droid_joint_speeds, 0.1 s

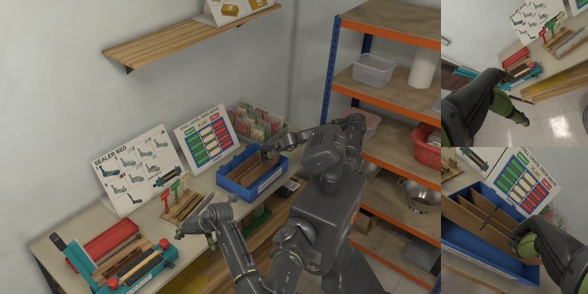R joints 105 81 -120 121 -135 50 -115, 466 -360 116, 11 -1 -99, 99 -10 11, 0, tips 15 40 123, 24 52 125, 6 52 125, -10 38 59, -21 39 53. L joints 51 113 -17 132 106 -74 33, 307 359 345, 0 0 -100, -100 0 0, 96, tips 15 12 123, 21 -106 124, 4 -106 125, -13 -107 122, -28 -104 102. Torso joints 403. Base. Camera -274 989 1361, 48 -64 -60, -81 -58 -4

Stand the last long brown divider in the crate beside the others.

[-0.28, -0.08, -0.07, -0.10, -0.37, -0.20, 0.30, 1.00, 0.000, 0.000, 0.000, 0.000, 0.000, 0.000, 0.000, 0.000, 0.000, 0.000, 0.000, 0.000, 0.000, 0.000, 0.000, 0.00, 0.00, 0.00, 0.00, 0.00, 0.00, 0.00, 0.00, 0.000, 0.000, 0.000, 0.000, 0.000, 0.000, 0.000, 0.000, 0.000, 0.000, 0.000, 0.000, 0.000, 0.000, 0.000, 0.000, 0.000, 0.000, 0.00]
